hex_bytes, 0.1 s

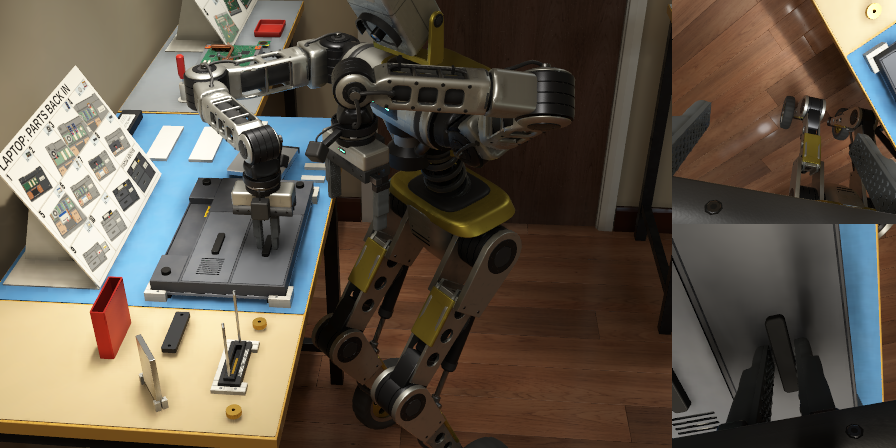R -164 1001 1465, 0 100 0, 99 0 -12, 18. L 5 784 1241, 0 100 0, -57 0 82, 110. Base. Camera 1054, -2 55 83, 100 3 0

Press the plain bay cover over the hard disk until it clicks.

800800800800800800C85800800800800800800000800800800
